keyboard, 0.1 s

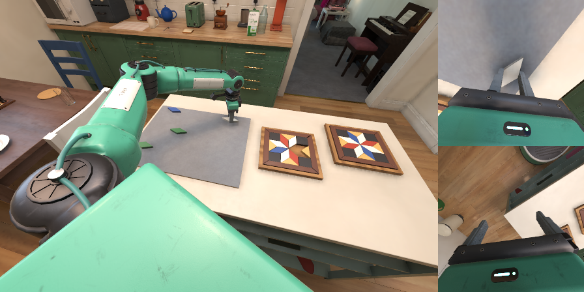R 610 275 -38, 0 100 0, -79 0 61, 110. L 60 556 669, 0 100 0, -10 0 100, 33. Base. Head 38 49. Camera 584, 0 76 65, 100 0 0

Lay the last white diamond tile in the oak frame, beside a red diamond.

L> r9 w1 x33
